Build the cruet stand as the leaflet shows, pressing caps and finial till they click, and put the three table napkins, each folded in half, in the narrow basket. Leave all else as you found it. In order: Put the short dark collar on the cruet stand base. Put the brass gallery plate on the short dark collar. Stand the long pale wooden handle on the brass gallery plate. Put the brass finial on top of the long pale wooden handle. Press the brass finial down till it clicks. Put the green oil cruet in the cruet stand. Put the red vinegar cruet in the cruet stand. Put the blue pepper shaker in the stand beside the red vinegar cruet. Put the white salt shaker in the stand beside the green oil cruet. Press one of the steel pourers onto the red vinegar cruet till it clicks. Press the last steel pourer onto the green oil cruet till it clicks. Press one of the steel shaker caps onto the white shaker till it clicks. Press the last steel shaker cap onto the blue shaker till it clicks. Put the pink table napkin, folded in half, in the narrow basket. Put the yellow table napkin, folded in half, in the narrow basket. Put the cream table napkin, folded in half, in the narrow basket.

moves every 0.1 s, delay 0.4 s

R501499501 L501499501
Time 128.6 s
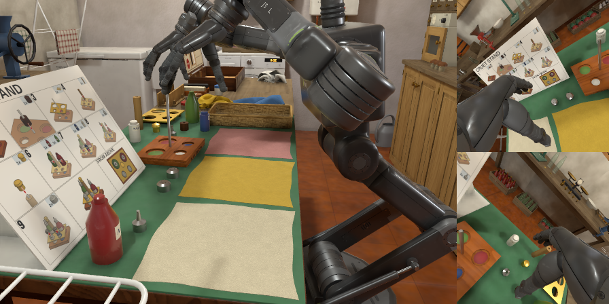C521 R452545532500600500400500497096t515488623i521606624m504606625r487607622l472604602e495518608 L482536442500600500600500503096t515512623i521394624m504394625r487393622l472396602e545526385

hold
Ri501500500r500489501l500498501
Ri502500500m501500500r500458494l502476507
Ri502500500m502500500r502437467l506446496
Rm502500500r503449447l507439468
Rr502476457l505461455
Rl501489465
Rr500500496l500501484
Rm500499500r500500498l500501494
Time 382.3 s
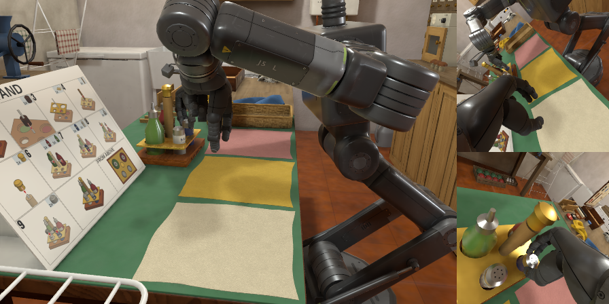C521 R469573504498600503448497585022t513526624i523562626m506564624r490543556l478542551e490512557 L495550398501600500485500401037t515480624i524428625m506428625r490460566l478461560e558526382

R501512501
R501513500
R502514500e498513499
R500500501e500500499
hold
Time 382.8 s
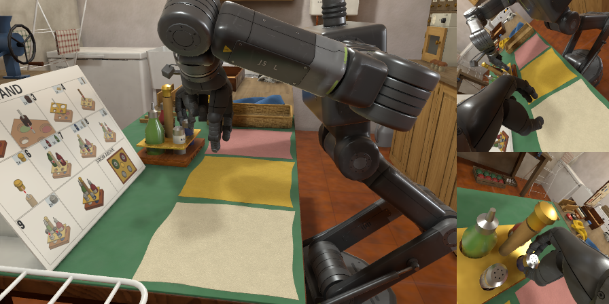C521 R469574504498600503448496585022t514525624i523561625m506563624r490543556l478542551e490512557 L495550398501600500485500401037t515480624i524428625m506428625r490460566l478461560e558526382

hold
R502501500
hold
R501501501
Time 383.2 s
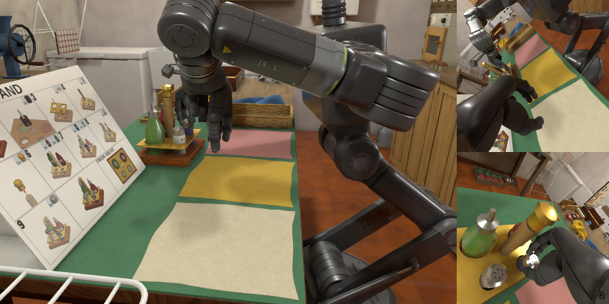C521 R469573504499600503448497585022t514525624i523561625m506563624r490543556l478542551e490513557 L495550398501600500485500401037t515480624i524428625m506428625r490460566l478461560e558526382

R502500501
R502499500
R501498500
R501496501 L501499501
hold
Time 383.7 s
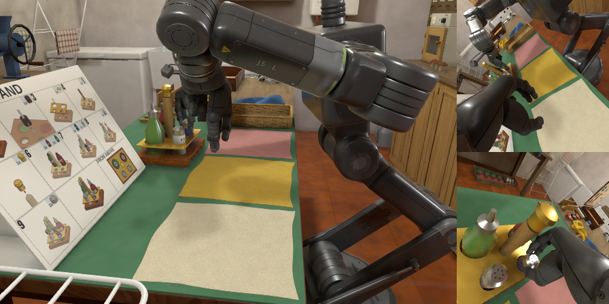C521 R469574504499600503448497585022t514525624i523561625m506563624r490543556l478542551e490512557 L495550398501600500485500401037t515480624i524428625m506428625r490460566l478461560e558526382

hold
R501498501
hold
hold
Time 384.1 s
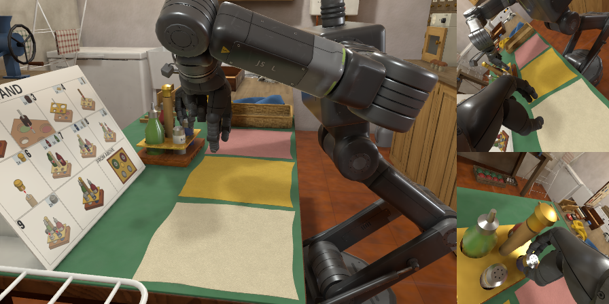C521 R469573504499600503448497585022t514525624i523561625m506563625r490543556l478542551e490512557 L495550398501600500485500401037t515480624i524428625m506428625r490460566l478461560e558526382

Rt504528491i498486495m500487494
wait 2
R501500501
R501501501t503521494i498490496m499490496
Rt501507499i499496499m500497499
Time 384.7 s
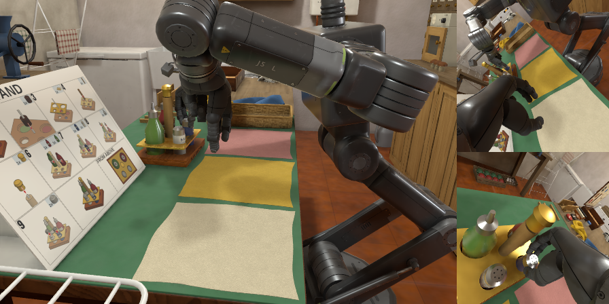C521 R469573504499600503448497585022t514525624i523561625m506563625r490543556l478542551e490512558 L495550398501600500485500401037t515480624i524428625m506428625r490460566l478461560e558526382

Rt500499500i500501500m500501500
Ri500501500
Rt500499500i500502500m500502500
R501499501t500498500i500502500m500502500
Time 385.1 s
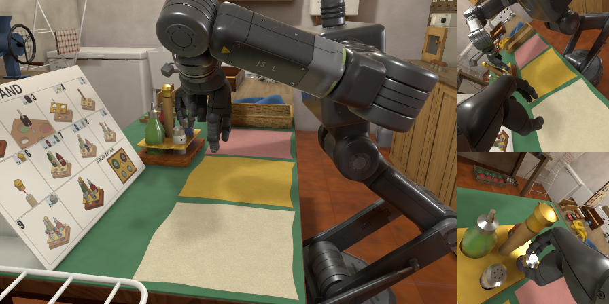C521 R469573504499600503448497585022t514525624i524561625m506563624r490543556l478542551e490512558 L495550398501600500485500401037t515480624i524428625m506428625r490460566l478461560e558526382

Rt500495500i500507500m500506500r500499501l500499501
Rt500496500i500509500m500506500r500497503l500500503
Rt501499500i500506500r500498506l500499504
Rt501502500r500499504l501497504
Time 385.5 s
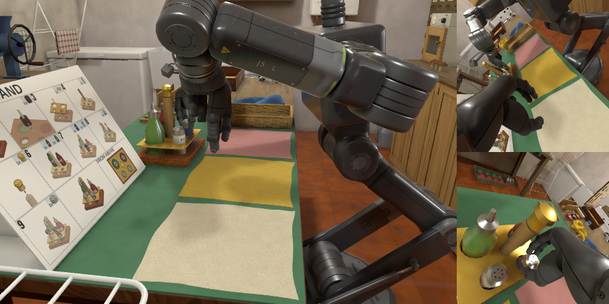C521 R469573504499600503448497585027t514523624i524563626m506565625r490543556l478542551e490512558 L495550398501600500485500401037t515480624i524428625m506428625r490460566l478461560e558526382

Rr500500503l501498504
Rt500502500r500501504l501499504
Rr500500504
Rr500501503
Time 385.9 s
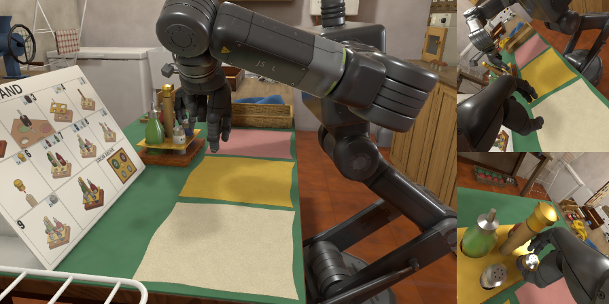C521 R469573504499600503448497585038t514519624i524572626m506572625r490540559l478541554e490512558 L495550398501600500485500401037t515480624i524428625m506428625r490460566l478461560e558526382

Rr500500502l500500501
hold
hold
R502493501
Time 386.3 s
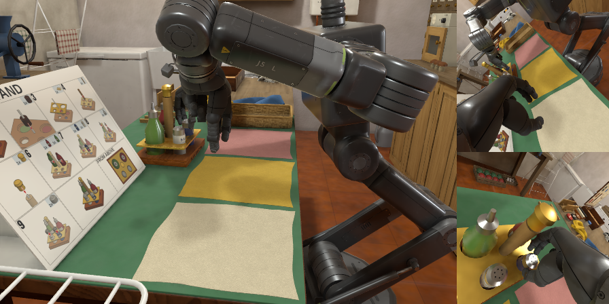C521 R469573504499600503448497585036t515521624i524572626m506572625r490540564l479539559e490512558 L495550398501600500485500401037t515480624i524428625m506428625r490460566l478461560e558526382

R503487501
R506480501500497500500
R510476501499494500500
R516477501499489500500
R521480501499485499500
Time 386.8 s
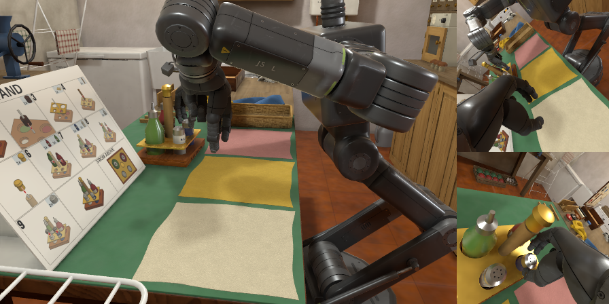C521 R469571504499600503448497585036t515522624i524572626m506572625r490540566l478539560e490512558 L495550398501600500485500401037t515480624i524428625m506428625r490460566l478461560e558526382

R522482500499483499500e505479509
R521484499499482499500e508474509
R517488498499483499500e507479508
R513493497499482499500e506484507
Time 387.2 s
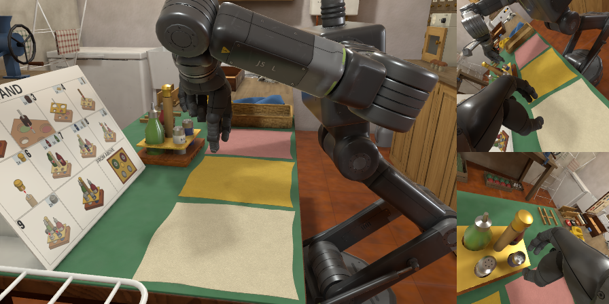C521 R474563504499600502438498578036t515522624i524572626m506572625r490540566l478539560e491506560 L495550398501600500485500401037t515480624i524428625m506428625r490460566l478461560e558526382

R510494496500482500500e508481505
R509495497500482500500e509481504
R508496497500483500500e505489506
R508495496500483500500e502495507
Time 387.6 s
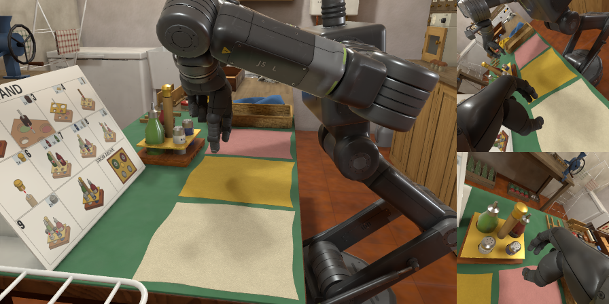C521 R482557503500600500419500559036t515522624i524572626m506572625r490540566l478539560e494497565 L495550398501600500485500401037t515480624i524428625m506428625r490460566l478461560e558526382

R509495496500482500500
R509495496500482500500
R509496496499482500500
R509496496499482500500
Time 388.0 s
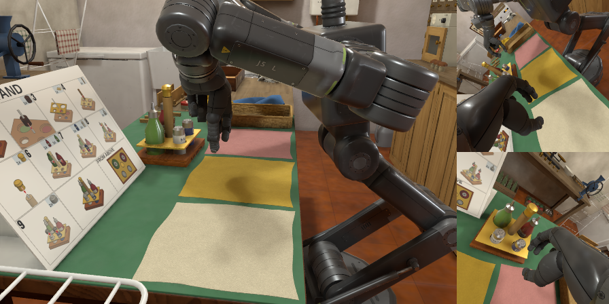C521 R486555501500600500406499535036t515522624i524572626m506572625r490540566l478539560e497490568 L495550398501600500485500401037t515480624i524428625m506428625r490460566l478461560e558526382

R508496496500483500500
R508496496500483500500
R508496496500482500500
R507497496500482500500e499502510
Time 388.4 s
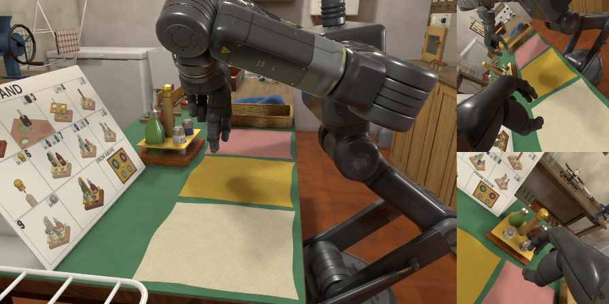C521 R489554499499600500400500509036t515522624i524572626m506572625r490540566l478539560e497490572 L495550398501600500485500401037t515480624i524428625m506428625r490460566l478461560e558526382

R505498496499482500500e499503511
R504499496499482500500
R503500496500483499500
R502500495500483500500
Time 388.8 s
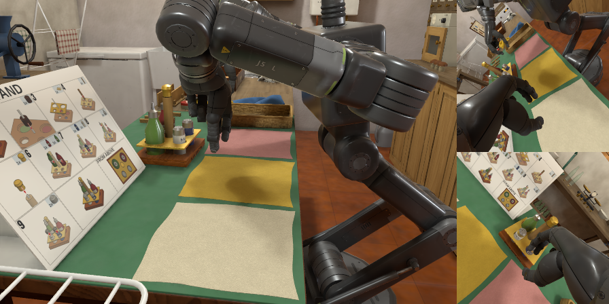C521 R493552497499600500402500482036t515522624i524572626m506572625r490540566l478539560e496491576 L495550398501600500485500401037t515480624i524428625m506428625r490460566l478461560e558526382

R502500495500483500500
R503500496500483500500
R503500496499482500500
R503500496499482500500
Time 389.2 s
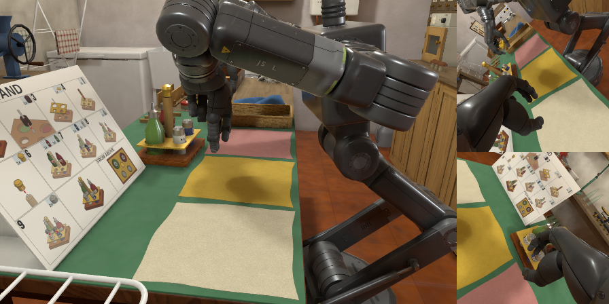C521 R494553494500600500410500456036t515522624i524572626m506572625r490540566l478539560e495493581 L495550398501600500485500401037t515480624i524428625m506428625r490460566l478461560e558525382

R503500496500482500500
R502500496500483500500e498508506
R502501495499483500500e498508505
R503501495499482500500
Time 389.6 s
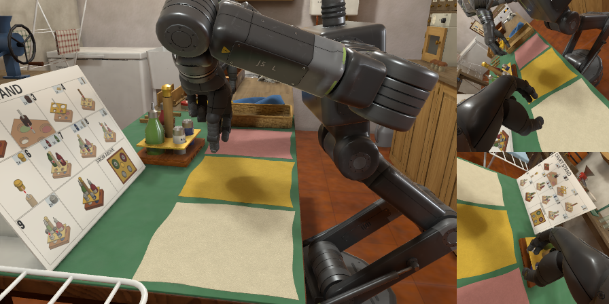C521 R495553492500600500425500434036t515522624i524572626m506572625r490540566l478539560e494498585 L495550398501600500485500401037t515480624i524428625m506428625r490460566l478461560e558525382

R503500496500482500500
R503500496500483500500
R503500496500482500500
R502500496500482500500
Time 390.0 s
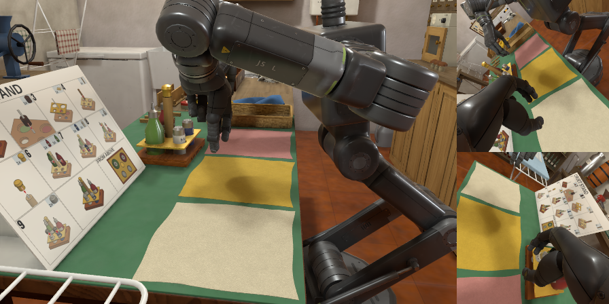C521 R495554489500600500445500416036t515522624i524572626m506572625r490540566l478539560e493502588 L495550398501600500485500401037t515480624i524428625m506428625r490460566l478461560e558526382

R502500496499483500500
R503500495499483500500
R503500496500484500500
R503500497500485500500
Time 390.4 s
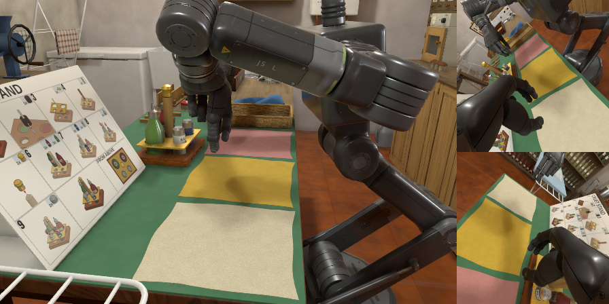C521 R496554487500600500470500405036t515522624i524572626m506572625r490540566l478539560e491507589 L495550398501600500485500401037t515480624i524428625m506428625r490460566l478461560e558525382

R502500498500489500500
R501499499500493500500e499501495
hold
hold
